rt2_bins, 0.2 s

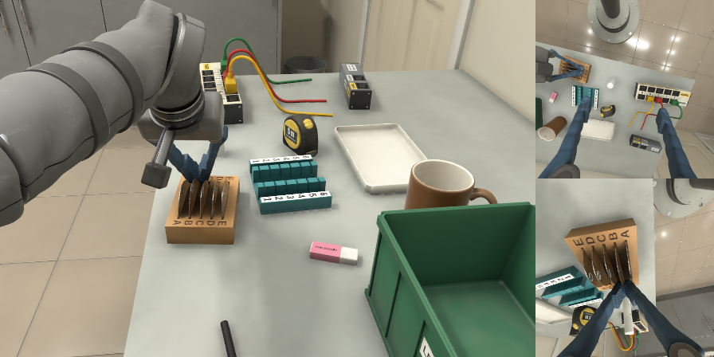R 517 -80 55, 17 47 -87, -94 34 0, 0. L 579 110 296, 0 0 -100, 18 98 0, 124. Camera 425 -655 412, 28 79 -54, 94 -33 1

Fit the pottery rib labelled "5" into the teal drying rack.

0 128 128 141 128 128 128 255 128 128 128 128 128 128 0
